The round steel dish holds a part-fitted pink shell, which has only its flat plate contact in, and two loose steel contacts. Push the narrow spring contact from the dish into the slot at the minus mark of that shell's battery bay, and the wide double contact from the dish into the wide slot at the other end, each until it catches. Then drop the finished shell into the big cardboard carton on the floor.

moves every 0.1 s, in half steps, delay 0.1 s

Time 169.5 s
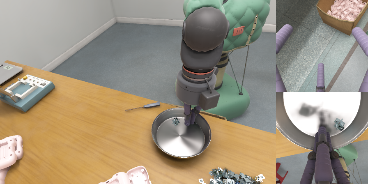C543 R523595318494599492402495520002e545513406 L675577371427562472455487589102e712485457

R503494507
R505494509
hold
R505496507
hold
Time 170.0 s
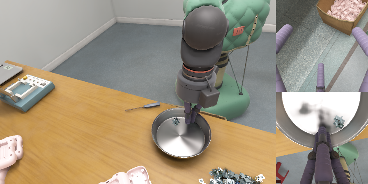C543 R523595319494599491402496520002e545511407 L675577371426562472455487589102e712485457

hold
hold
hold
hold
R501494502
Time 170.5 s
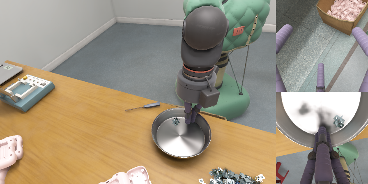C543 R523595319494599492402496520002e545510407 L675577371427562472455487589102e712485457

hold
hold
hold
hold
hold
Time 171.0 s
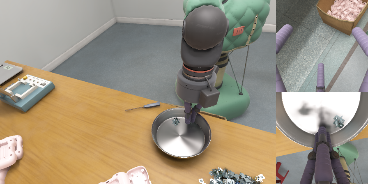C543 R523595319494599492402496520002e545511407 L675577371427562472455487589102e712485457

hold
R497496499
R494496496500502500500
R494496496499510498500
R497496499499518498500
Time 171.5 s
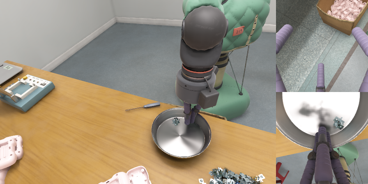C543 R522595318494599492402496521002e545512406 L675577371427562472455487589102e712485457

R498494501497530497500
R501496502495538498500
R501496502495542498500
R501496502495544498500
R501496502497544497500
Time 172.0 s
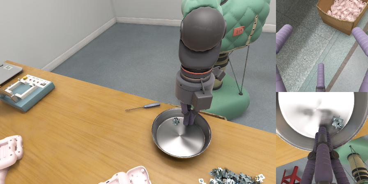C543 R522595317494599491410499544002e545512406 L675577371427562472455487589102e712485457

R501496502497544497500
R501496502497544497500
R501496502495544498500
R501496502495544498500
R501496504495542498500
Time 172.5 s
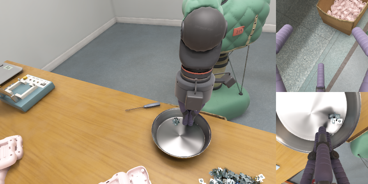C543 R522595317493599490429502571002e545512406 L675577371427562472455487589102e712485457

R501496504494542496500
R501496504494544496500
R501494502496544495500
R501494502497542497500
R501496502497536499500
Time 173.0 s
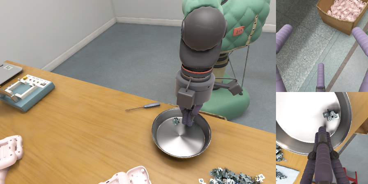C543 R522595317492599489456506590002e545511407 L675577371427562472455487589102e712485457

R501496504497528499500
R501496504497520499500
R501494502497514499500
hold
R501496502500504500500
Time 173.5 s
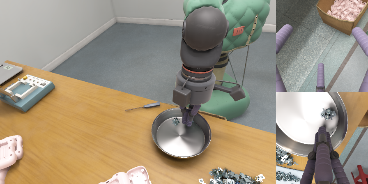C543 R522595317492599489473508596002e545511407 L675577371427562472455487589102e712485457

hold
hold
hold
R502494506
R505494507
hold
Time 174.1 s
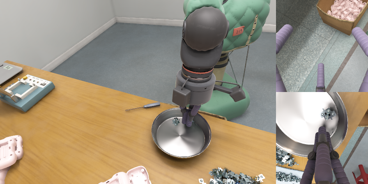C543 R522595317491599489474508596002e545512407 L675577371427562472455487589102e712485457

R507496506
R507496506
R507496506
R505496507
R502496506
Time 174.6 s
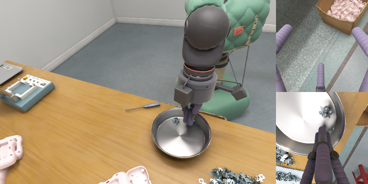C543 R523595318491599489474508596002e545510407 L675577371426562472455487589102e712485457

hold
hold
hold
hold
R501496504
R504496505498502501500
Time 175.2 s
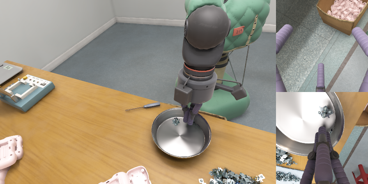C543 R523595318491599489474508596002e545510408 L675577371427562472455487589102e712485457

R505496507
hold
R504496505
hold
hold
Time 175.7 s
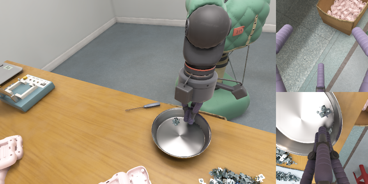C543 R523595319491599489475509596002e545508408 L675577371426562472455487589102e712485457

hold
R501492502
R498488501
R496480500
R493474498
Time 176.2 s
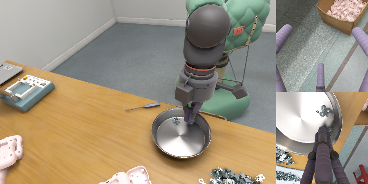C543 R523595319491599489475509596002e545508408 L675577371427562472455487589102e712485457

R491468499
R490466497
R493474498
hold
hold
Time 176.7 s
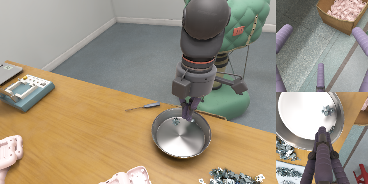C543 R521589318491599489475509596002e545508408 L675577371427562472455487589102e712485457

hold
R501496504505456507515
R501496504509412512510
R501496504512378515500
R501496502512368515500
